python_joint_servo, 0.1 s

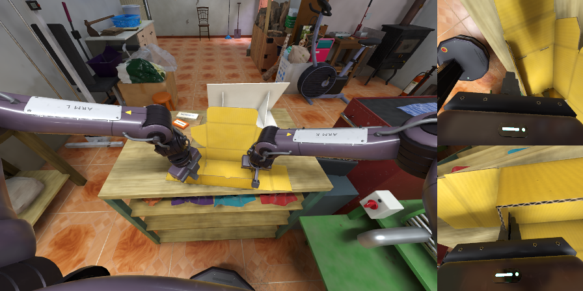R joints 98 21 -121 93 -53 -18 -21, 567 -75 32, 44 1 -90, -4 100 0, 2. L joints 116 47 -125 120 -55 4 48, 440 150 101, 14 -19 -97, 91 -36 20, 0. Torso joints 732. Base. Head 9 46. Camera 129 12 605, 69 10 -72, 15 -99 0
right.servo_j([1.718, 0.360, -2.110, 1.630, -0.923, -0.318, -0.364])
right.gripper.move(0.002)
left.servo_j([2.033, 0.825, -2.190, 2.093, -0.963, 0.074, 0.838])
left.gripper.move(0.000)
torso.move(0.732)
base.move(0.000, 0.000, 0.000)
head.move(0.150, 0.800)

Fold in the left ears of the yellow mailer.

right.servo_j([1.688, 0.354, -2.134, 1.614, -0.875, -0.350, -0.386])
right.gripper.move(0.000)
left.servo_j([1.965, 0.995, -2.180, 2.107, -0.942, 0.041, 0.539])
torso.move(0.731)
